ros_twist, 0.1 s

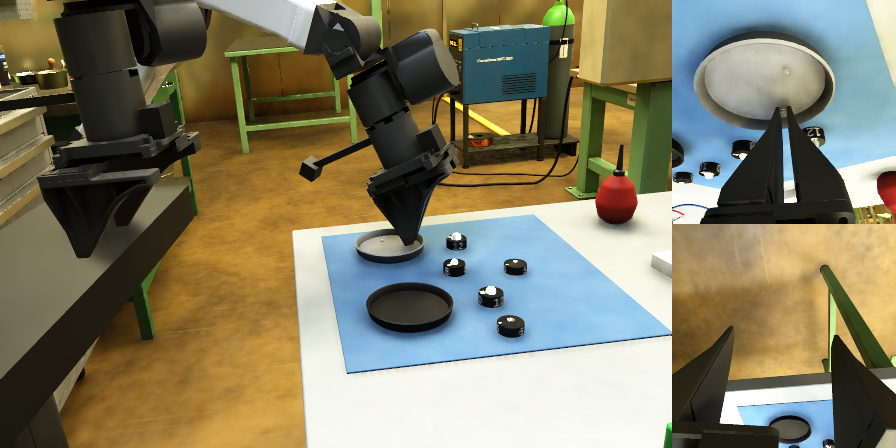R 245 -58 114, 5 0 -100, 6 100 0, 75. L 543 122 19, 39 -13 -91, 35 94 1, 5. Camera 522 -579 312, -9 93 -36, 99 7 -7

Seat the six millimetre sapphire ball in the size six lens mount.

right_twist: {linear: {x: 0.000, y: 0.000, z: 0.000}, angular: {x: 0.00, y: 0.00, z: 0.00}}
right_gripper: {position: 0.075}
left_twist: {linear: {x: 0.027, y: -0.015, z: 0.069}, angular: {x: -0.01, y: -0.10, z: -0.06}}
left_gripper: {position: 0.004}
